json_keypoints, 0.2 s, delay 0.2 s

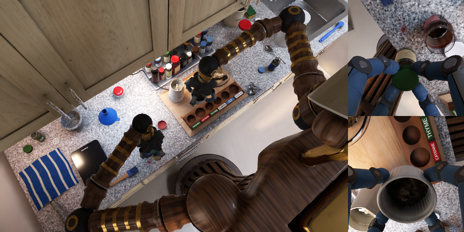R 485 -111 217, 0 0 -100, -36 93 0, 82, tips 0 -49 178, 50 1 178, 0 53 178, -50 1 178. L 395 246 168, -22 0 -98, 96 20 -21, 36, tips 0 28 178, 28 0 178, 0 -28 178, -27 0 178. Base. Camera 171 337 1333, 25 -23 -94, -60 -80 3
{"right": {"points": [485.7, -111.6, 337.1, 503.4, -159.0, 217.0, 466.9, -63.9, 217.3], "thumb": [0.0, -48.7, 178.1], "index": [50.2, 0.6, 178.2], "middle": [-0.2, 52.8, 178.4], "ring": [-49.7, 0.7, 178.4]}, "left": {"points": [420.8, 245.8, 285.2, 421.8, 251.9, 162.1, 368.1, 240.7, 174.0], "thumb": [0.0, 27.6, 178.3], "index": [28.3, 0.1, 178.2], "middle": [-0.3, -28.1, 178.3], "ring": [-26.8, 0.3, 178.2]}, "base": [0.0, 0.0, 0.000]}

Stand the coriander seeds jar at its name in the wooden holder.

{"right": {"points": [488.9, -184.7, 337.3, 505.5, -225.0, 217.3, 470.8, -145.2, 217.2], "thumb": [0.0, -34.2, 173.7], "index": [28.5, 1.1, 170.5], "middle": [-1.0, 29.5, 170.4], "ring": [-27.5, 3.4, 171.4]}, "left": {"points": [420.9, 210.8, 289.0, 415.7, 213.8, 167.4, 375.4, 210.6, 176.0], "thumb": [0.0, 7.8, 167.8], "index": [0.3, -1.2, 162.2], "middle": [0.7, -1.0, 164.1], "ring": [-0.8, 1.7, 163.1]}, "base": [0.2, 0.0, 0.000]}
